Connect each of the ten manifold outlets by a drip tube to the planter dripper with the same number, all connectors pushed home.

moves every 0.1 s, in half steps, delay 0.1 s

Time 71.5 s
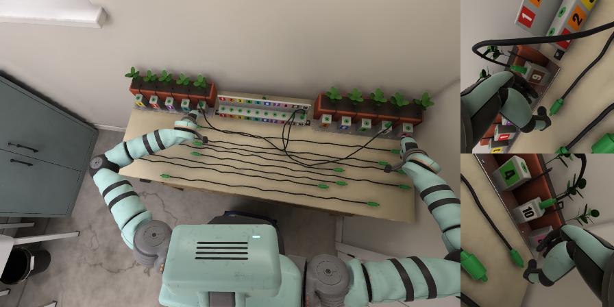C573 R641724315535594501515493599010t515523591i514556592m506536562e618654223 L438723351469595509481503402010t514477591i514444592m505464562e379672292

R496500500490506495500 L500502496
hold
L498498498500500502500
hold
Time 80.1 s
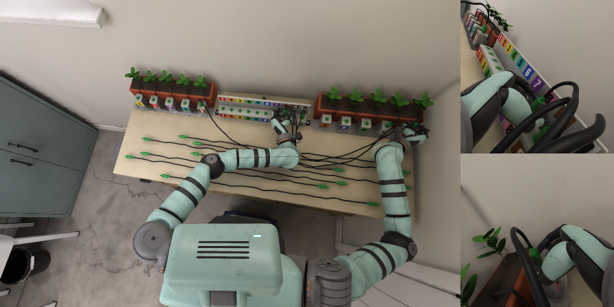C573 R647711335529535589595500469003t516527591i515549592m506538553e608702230 L533714356548515586587496452002t514472590i515452592m506462553e463694294

hold
hold
hold
R498500498 L498500500
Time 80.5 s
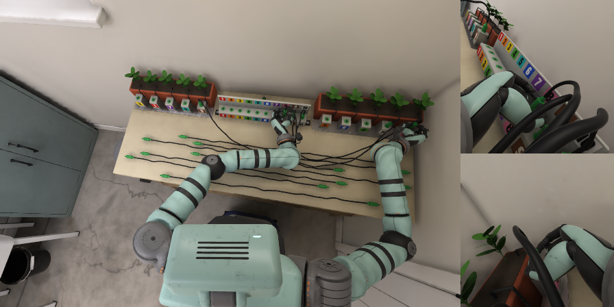C573 R647711335529535589595500469003t516527591i516549592m506538553e608702230 L533714356549514586587496451002t514472590i515452592m506462553e463694294

R498504498 L498506500
R498506498 L498508498
R498506500 L496506498
R498506500 L496504498502500498500
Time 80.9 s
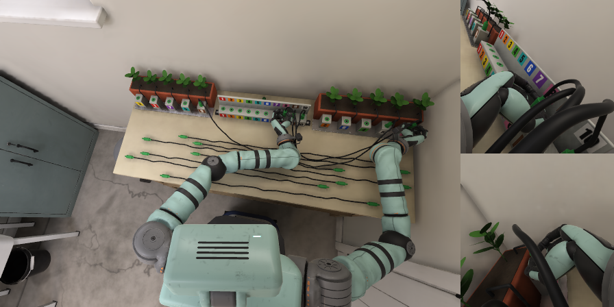C573 R647713335529535589595500469003t516527591i516549592m506538553e607703230 L533716356549514586587496451002t514472590i515452592m506462553e464695293

R498506500 L496506500e509500495
R498506500 L498508500e509500495
R498508502t501507497i501492496 L498508500
R498508502500500500500t501509496i502491495 L498508500
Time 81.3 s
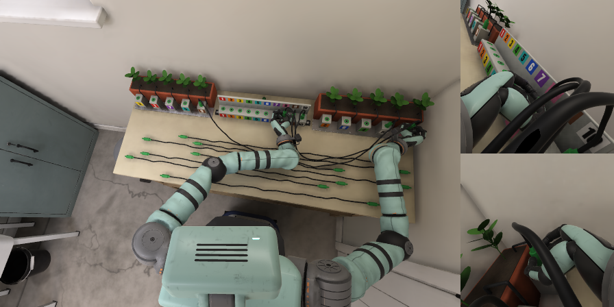C573 R647714335529535589595500469003t516528591i516549592m506538553e607704230 L533717356549513586587496451002t515472590i515452592m506462553e464695293

R498508500t501510496i502490494 L498508500
Rt500511495i502489493 L498506500500500498500
Rt500512494i501487492
Rt500513494
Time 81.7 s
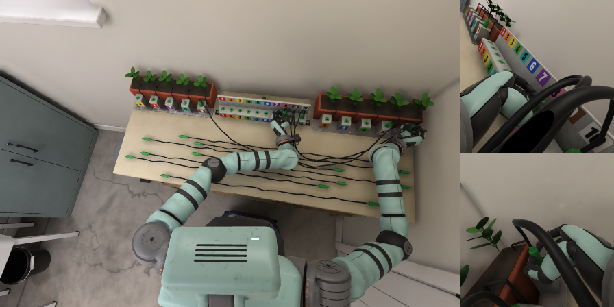C573 R647714335530535589595500469003t517528590i517549591m506538553e606704230 L533717356549512586587495451002t516472590i515452592m506462553e464696292

hold
hold
hold
R496506504 L500504498500508500500
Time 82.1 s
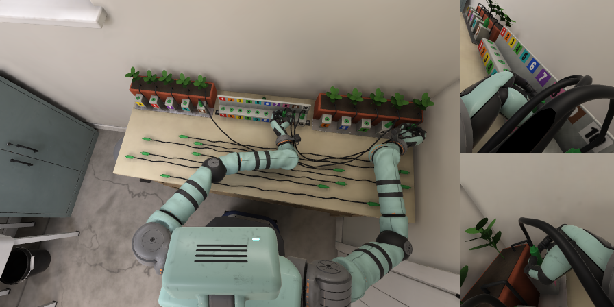C573 R647714335530535589595499469002t517529590i515549591m506538553e607704230 L533717356549512586587495451002t516472590i515452592m506462553e464696293

R495506506 L502504498500516500500
L500506500500518500500
R496504504 L500506500498518500500
L500506498498512500500
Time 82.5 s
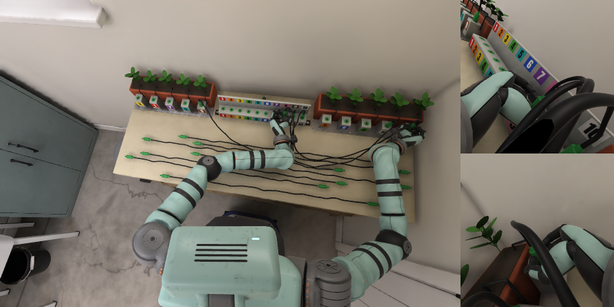C573 R647715335530535589595499469002t517529590i515549591m506538553e606705231 L534717356558513581581495442002t516472590i515452592m506462553e459697295

hold
Rt499512495i503486491
hold
R496504500500500500500t499509496i502489494 Lt500490495i502511493
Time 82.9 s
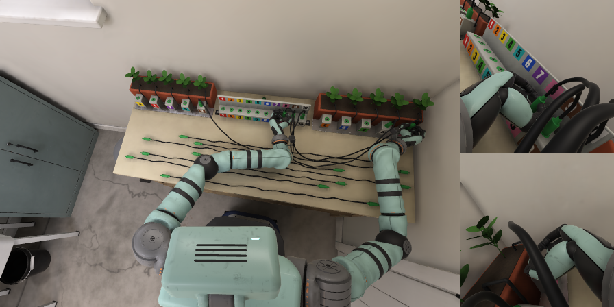C573 R647715335530535589595499469002t516529590i515549591m506538553e606705231 L534717356561513578579495439002t516472590i515452592m506462553e457697296

R498500500t500503499i500496498 L498500498t500496499i501504498
R500496500t501499500i500501500 L498496500t500501500i499500500
Rt501499500 L498496500t500501500i499499500
Rt501498500i500502500 Lt500502500i499498500
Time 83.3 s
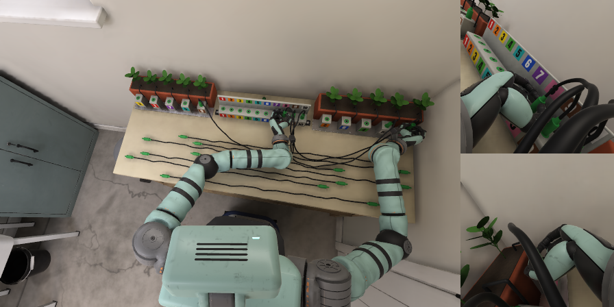C573 R648715336530535589595499469005t517527590i515551592m506538553e606704231 L534717356561513578579495439004t516474590i515451593m506462553e456697296

Rt500498500i500502500 Lt500502500i500498500
Rt499496500i499504500 Lt500506501i499494499m500500501
Lt499505500i499493499m500501505
Rt499498500i499503500m500499503 Lt499502500i499496499
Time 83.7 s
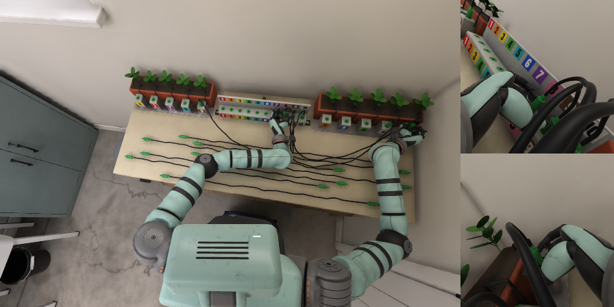C573 R648715336530535589595499469010t516524590i515554592m506538553e607704231 L534717356561513578579495439012t515478591i515445592m506463554e456697296

Rt499500500m500500505 Lt499499500m500500505
R496496496t498500500i500499500m499499509 Lt500497500i500502500m500500506
R495496489t499503499i501496498 L493498493i501503499
R493492487t499500500i500499500 L489494489t500493497i501508497m500500501
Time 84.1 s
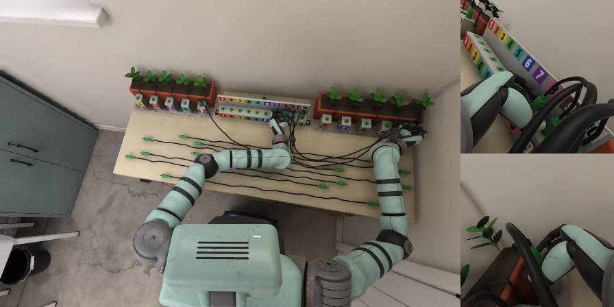C573 R647715335530535589595499469009t515524590i515554591m505537561e607704230 L533717356561513578579495439010t515477590i515445591m506463561e456697296

R495478491t500501500 L493484491t499498499i500502499m500500501
R496468496 L496478500t500493498i501506498m500500498
R498474502 L500480504t500502502i499496502m500500501e506486505
R500484504 L502486504
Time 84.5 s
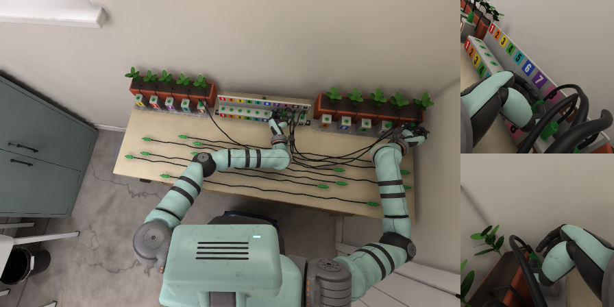C573 R647710334530535589595499469008t515525590i515554592m505537562e608702229 L533714355561513578579495439002t515472589i515450590m506463561e455695298

R500492504
R500496502 L500498500
Lt500501500
hold
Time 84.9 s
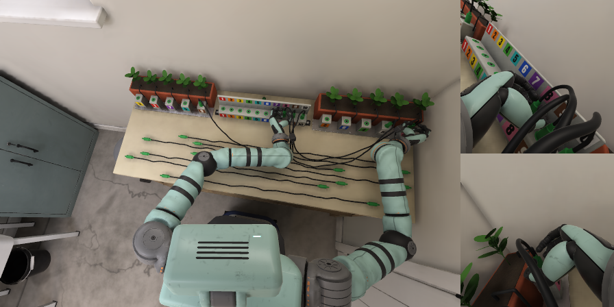C573 R647710335530535589595499469008t515525590i515554592m505537562e608702230 L534714356561513578579495439008t515475591i515445592m506463562e456695297

Lt500496500i500503500
Rt500504499i501496498 Lt500495500i501505500
Rt500501501i500499500 L498496500
Rt500505499i501495498m500500499 Li501505500
Rt501509496i502491496m500500497 Li500505500
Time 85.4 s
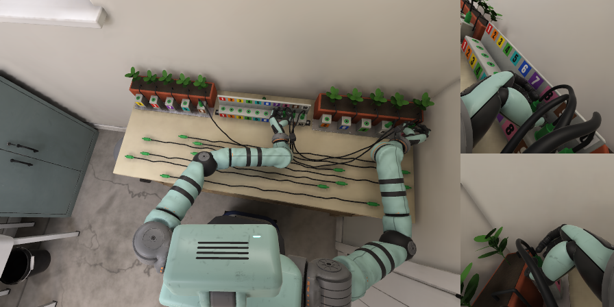C573 R647710335530535589595499469005t515527590i515553591m505537562e608702230 L534714356561513578579495439002t515471591i515450592m506463562e456695297

Rt500501499i500498499m501500500 Lt500498500i500505500
Rt500496502i499504502m500500501 Lt500497500i500503500
Lt501498498i501504498
Rm500500501 Lt501491495i502510494m500500498
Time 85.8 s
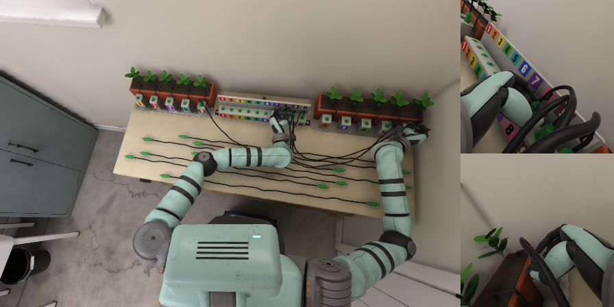C573 R647710335530535589595499469004t515527590i515552591m505537562e608702230 L534714356561513578579495439000t515470591i515453592m506463562e456695297

Rm500500501 Lt502486491i503515490m500500497
L496496498t502485491
Lm500500497
Lm500500497
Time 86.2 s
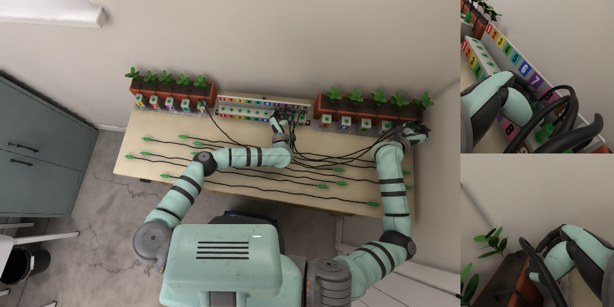C573 R647710335530535589595499469007t515526591i515553592m505537562e608702230 L534714356561513578579495439000t515469590i516455591m506463559e456695297

hold
Lm500500497
hold
hold
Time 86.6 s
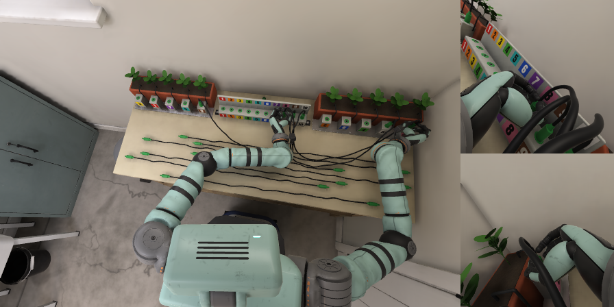C573 R647710335530535589595499469007t515526591i515553592m505537562e608702230 L534714356561513578579495439000t515469590i516455591m506463555e456695297

Lm500500498
L498498498
L498500500
R498496500 L498504502m500499499
L498512502
R498498502 L498518502
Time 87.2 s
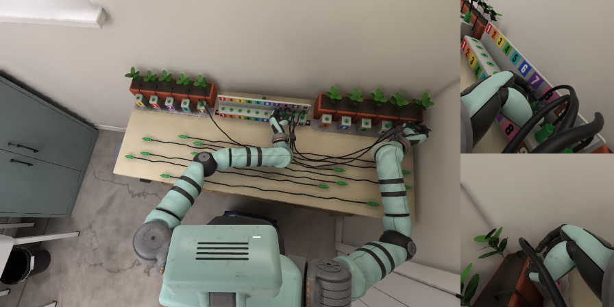C573 R647710335530535589595499469007t515526591i515553592m505537562e608702230 L534714356561513578579495439000t515469590i516455591m506463553e456695297

R498498504 L498522502
R499498506 L498526502
L498526504
L497520508
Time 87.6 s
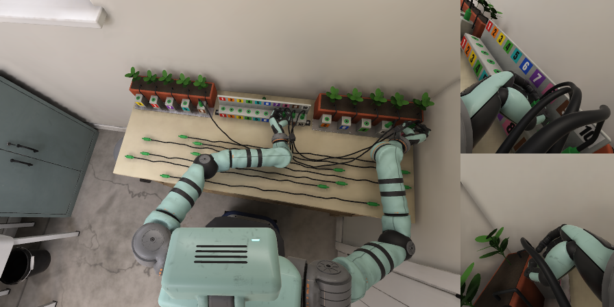C573 R647709335530535589595499469007t515526591i515553592m505537562e607702232 L534716357561512578579495439000t518469589i517455591m506462553e457697296

L496520504
Rt499504499i500497500 L496518502t499486493
R500498502t500506499i501495500 L496508500t498491496i501507496m500501502
R498498500 L496498498t497501500i499496500m500502506
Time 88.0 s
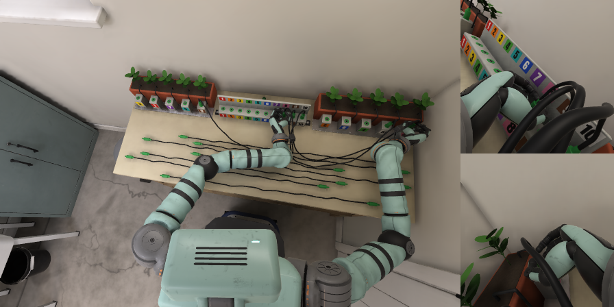C573 R647710335530535589595499469004t515527591i515552592m505537562e607703231 L534716357561513578579496439000t518469589i517456590m506462553e456697296

R498496498t500503500i500495500 L498494498t497507502i499490501m500501506
R496494496i500495500 L498492498t497508502i498489501m500500505
R497494494t500497500i500499500 L496490496t497507501i497491501m500499505
Rt500504497i501494496m500500499 L495490493i498496501
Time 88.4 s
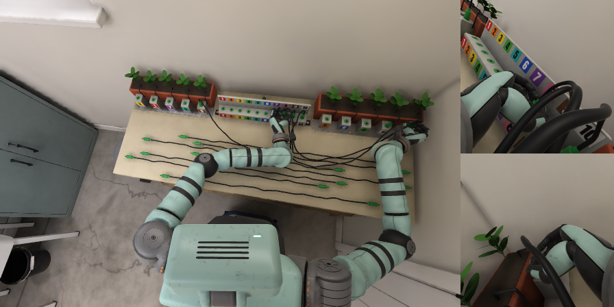C573 R647710336530535589595499469000t515530591i515547592m505537562e608702230 L534716357561514578579495439008t515476591i516446591m506464559e456696297

Rt502512493i503488492m500500497 Lt500501499
Rt502516491i503485490 Lt500499500i500501500
R498498500i503487492m500500497
R500502498t502514493m500500497 Lt500499500
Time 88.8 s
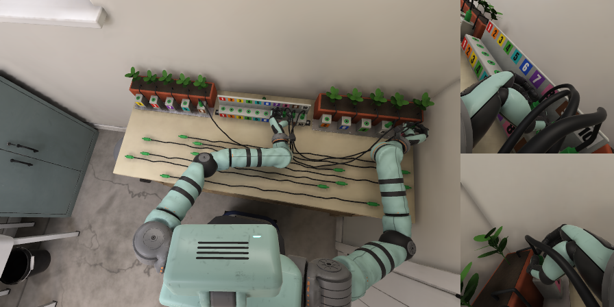C573 R647710335530535589595499469000t515531589i516545590m505537560e608702230 L534715357561513578579495439011t514477591i514444592m506463562e456696297

R500510498
R500520498m500500497 L500498500
R500526500 L500498504
R502532502 L502500504
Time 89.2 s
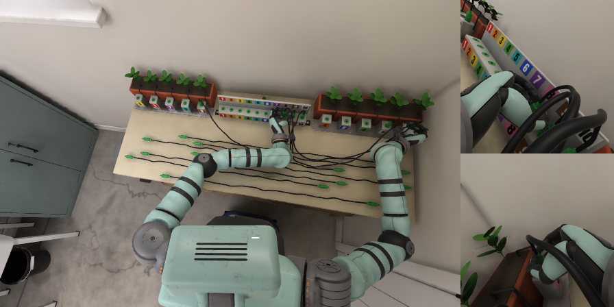C573 R647711335530534589595499469000t515532589i516545590m505537556e607703231 L533715356561513578579495439010t514477591i514444592m506463562e456696296

R506534505m500500498
R504504502500500500500
hold
R504504502m500501498
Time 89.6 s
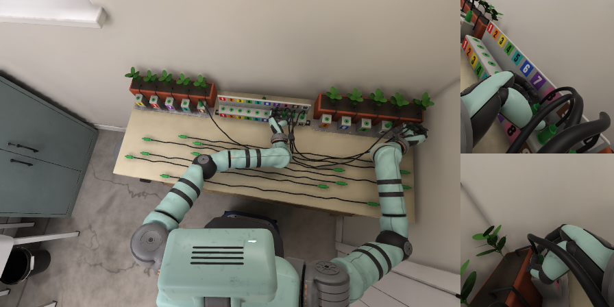C573 R647711335530534589595498469000t515532589i516545590m505537554e607703231 L533715357561513578579495439010t514477591i514445592m506463562e456697296

hold
hold
hold
R498502500 L498496500
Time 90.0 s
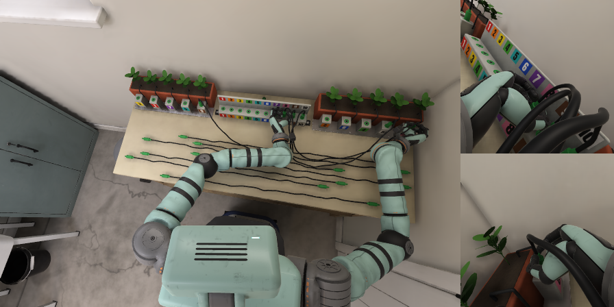C573 R648711335530534589595499469000t515532589i516545590m505538553e607703231 L534715357561513578579495439010t514477591i514445592m506463562e456696296

R498500500
R498498500
R498496498
Rt501512494i502489494m500500501 Li500499500
R496496498500500500500t501505497i501497497m500499504
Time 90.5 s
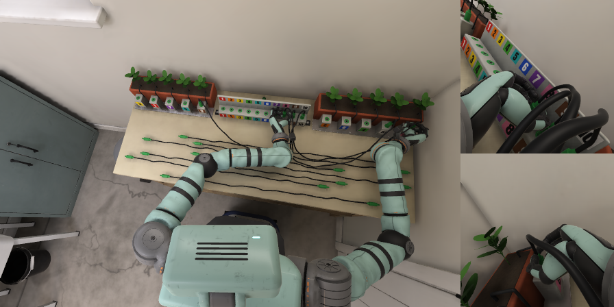C573 R648710335530534589595499469000t515532589i516545590m505538553e607703231 L534715357561513579579495440010t514477591i514445591m506463562e456696297

Rt499495500i499507500m500500505 L498494498
R496494500t499491502i498511501m500499507 L499492494
Rt499491502i498511502m500499506 Li500499501
Ri499506501m500500502 L498496496t500501500
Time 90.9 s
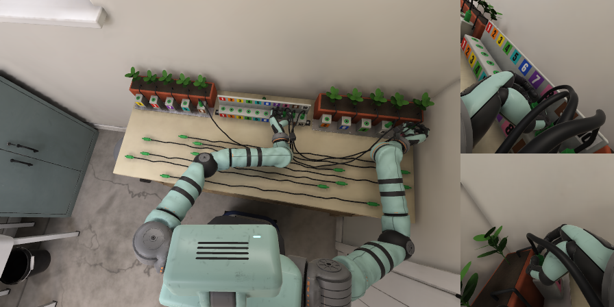C573 R647710336530534589595499469005t515526590i515552591m505537559e607703231 L534714357561513578579495439010t514476590i514444591m506463562e456696297

Rt500502500i500498500m500500503
Rt501505500i501495500m500500502
Li500501499
Rt500503500i500495500
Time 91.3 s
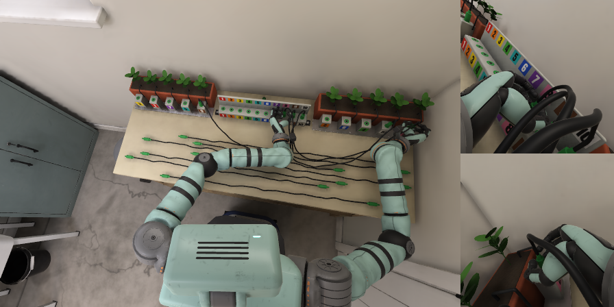C573 R647710335530534589595499469005t515526591i515553592m505536562e607703230 L534714356561513578579495439011t514477590i514444592m506463562e456696297

Ri500495500
Ri501495500
Rt500501500i501495500
Rt500503500i501495500
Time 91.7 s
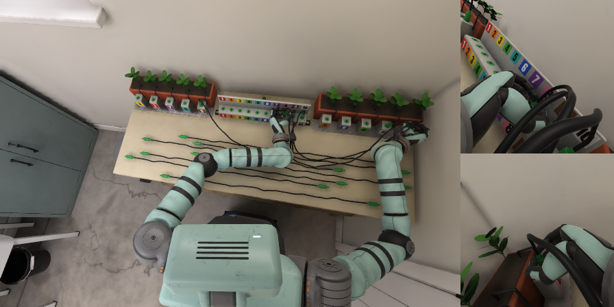C573 R647710336530534589595499469001t515528591i516547592m505536563e607703231 L534714356561513578579495439010t514477590i514444591m506463562e456696297

Rt500504500i500495500
Rt500504500
Rt500502498i500497498
Rt501508496i502492495m500500498
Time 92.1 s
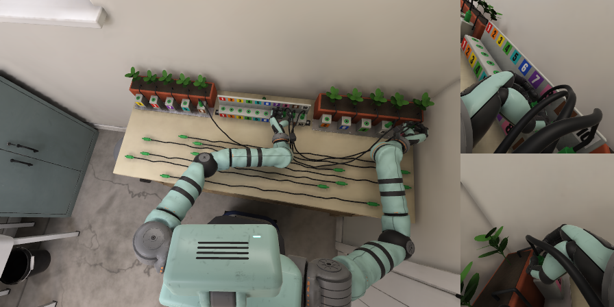C573 R647710336530534589595499469000t515531591i516544593m505536563e607703231 L534714356561513578579495439010t514477590i514444591m506463562e456696297

Rt502513492i503488491m500500497
Rt502514492i503487491
Rm500500497
Rt501510495i502491494
